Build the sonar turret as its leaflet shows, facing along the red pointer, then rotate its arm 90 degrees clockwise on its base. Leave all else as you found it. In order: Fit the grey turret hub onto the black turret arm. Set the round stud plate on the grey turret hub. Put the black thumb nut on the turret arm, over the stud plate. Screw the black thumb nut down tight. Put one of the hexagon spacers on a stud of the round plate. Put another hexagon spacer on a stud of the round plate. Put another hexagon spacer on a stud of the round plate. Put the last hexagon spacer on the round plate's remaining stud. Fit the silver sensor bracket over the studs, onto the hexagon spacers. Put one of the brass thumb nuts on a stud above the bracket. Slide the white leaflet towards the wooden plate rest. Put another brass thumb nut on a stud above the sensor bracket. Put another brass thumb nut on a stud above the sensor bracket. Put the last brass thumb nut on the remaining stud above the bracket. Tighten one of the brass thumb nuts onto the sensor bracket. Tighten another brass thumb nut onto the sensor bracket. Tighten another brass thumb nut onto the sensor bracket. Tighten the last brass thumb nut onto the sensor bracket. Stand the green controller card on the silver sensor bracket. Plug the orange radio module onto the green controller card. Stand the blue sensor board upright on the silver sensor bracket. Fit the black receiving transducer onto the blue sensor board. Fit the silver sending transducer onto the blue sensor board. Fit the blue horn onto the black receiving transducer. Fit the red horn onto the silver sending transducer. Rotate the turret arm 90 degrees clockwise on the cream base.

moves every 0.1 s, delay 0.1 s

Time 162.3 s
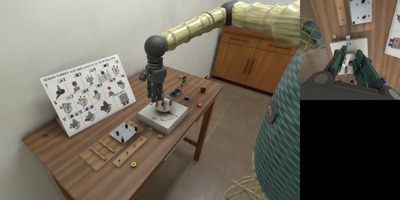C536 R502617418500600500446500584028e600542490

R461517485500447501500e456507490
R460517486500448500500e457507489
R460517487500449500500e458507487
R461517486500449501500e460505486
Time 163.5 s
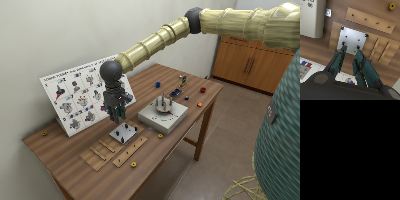C536 R461636404500600500438500421028e553547475

hold
hold
R500500499500501500540
R500500499500500500540
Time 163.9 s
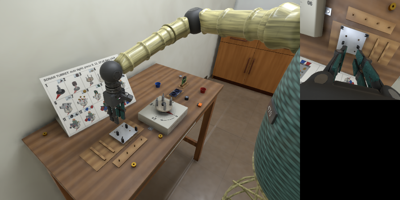C536 R461636404499600500439500421028e553547475

R500499500500500500540
R500499500501500500540
R501500500501500500519
R501500499500500500500
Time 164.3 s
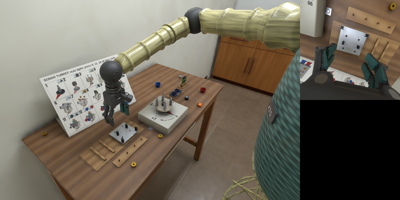C536 R461636404500600500438500421085e553547475

R500503499
R500510499
R500518499500499500500
R500525500500498500500e499514497
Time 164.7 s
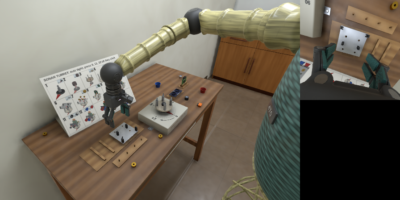C536 R462639404500600500439500421086e553548475

R499526500e498515496
R500524499e496513495
R500520500e498509497
R501515500e498508497
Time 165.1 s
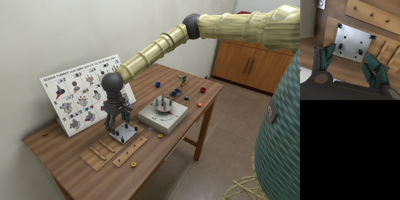C536 R461649404500600500440500420086e552554474

R501509499500500500500e499506498
R501504499
hold
hold
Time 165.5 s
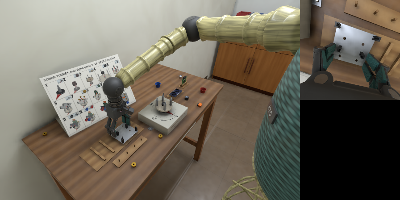C536 R462653404500600500440500420086e552556473

R500500500500500500460
R500500500500500500460
R500500500500500500460
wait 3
R500499499500500500460
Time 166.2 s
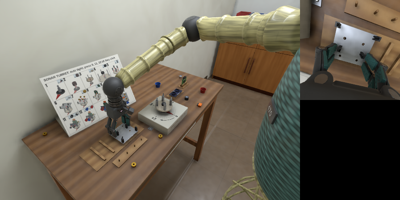C536 R462653404500600500440500420073e552556473

R500500499500500500490
R499495500500500500490
R500485500500500500490
R502471501
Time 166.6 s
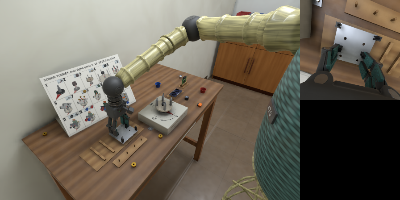C536 R461650404500600500440500420067e552554473

R508458504
R518453511e523477516
R532456519500501499500e537480521
R544463526500502499500e548482523
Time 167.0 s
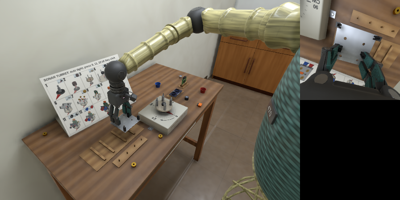C536 R467634407499600500440500420067e557547477

R550468529500503499500e557482524
R551470530e560484521
R551471530500502499500
R551470530500502499500
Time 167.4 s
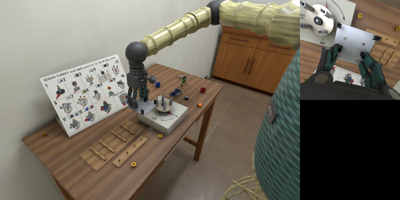C536 R488620419499600500437500422067e581540487

R551472531500503499500
R547480528
R540496523500502499500
R527510516
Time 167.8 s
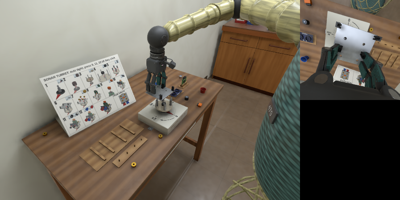C536 R509611432499600500435499424067e609534492

R512518508e515508500
R503519502
R500514500
R500508499
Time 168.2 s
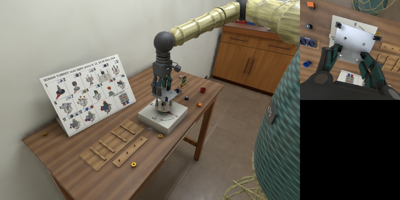C536 R514618435500600500434500425067e617536492

R501505499
R501504499
R501503500
R500502500
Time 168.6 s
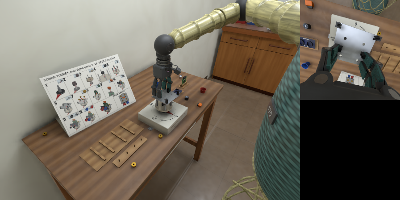C536 R514620435500600500434500425067e617536492

hold
hold
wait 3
R500500499500500499500
R501500498499499498500
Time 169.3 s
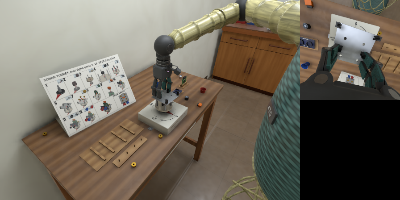C536 R514621435500600500434500425067e617537492

R501501498
R501503499
R500505499
R500503500
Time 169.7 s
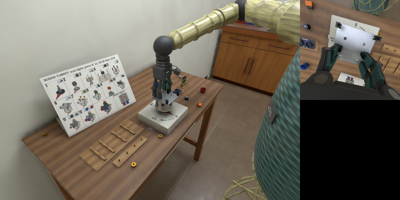C536 R514622435501600500435501424067e616537492

R499501500
R500500500
R501500499
R501500498
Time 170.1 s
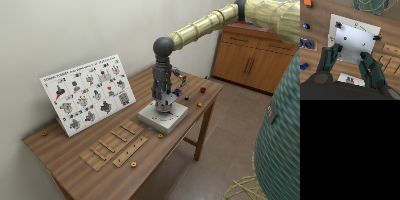C536 R514623435501600500435500424067e616537492

R500500498
R500501499
R500502499
R500503499
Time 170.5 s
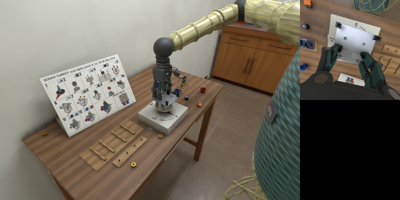C536 R514624435501600500435501424067e616537492

R500504499
R500505499
R500505499
R500505499
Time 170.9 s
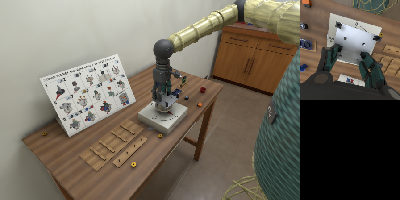C536 R514625435501600500435501424067e615538492

R500505499
R500504499
hold
hold
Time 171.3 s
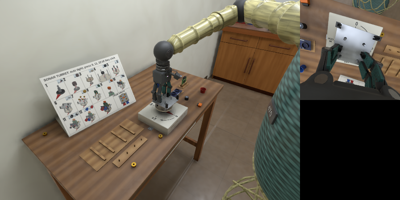C536 R514627435501600499435500424067e615538492

R499500500500500500500
hold
hold
R500500499
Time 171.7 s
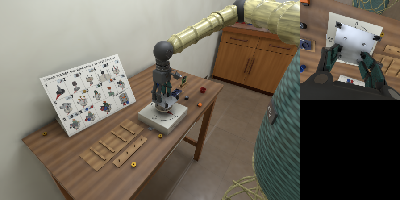C536 R514627435501600499435500424067e615538492

R500499499
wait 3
R500500500500500500517
hold
hold
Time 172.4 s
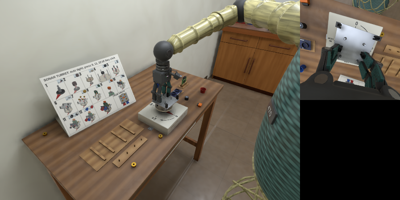C536 R514627435501600499435500424067e615538492

R500499499
hold
R500496499
R501491500
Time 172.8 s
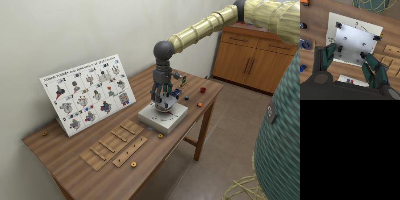C536 R514627435501600499435500424084e615538492

R501483500
R501478499501500499500
R500480499
R499486499
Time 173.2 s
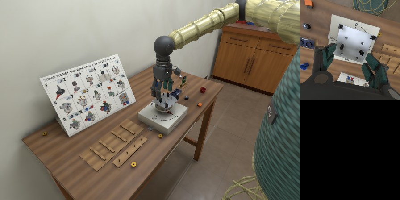C536 R515619435501600500435501424084e616535492

R500493499
hold
hold
hold
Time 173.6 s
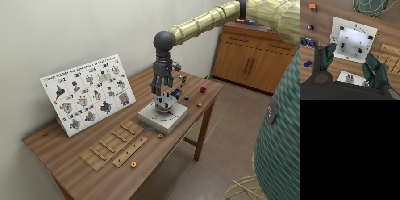C536 R515617435502600500435501424084e617535492

hold
B500500508
B500500523
R498500499 B500500540
R497500498500500500500 B500500553
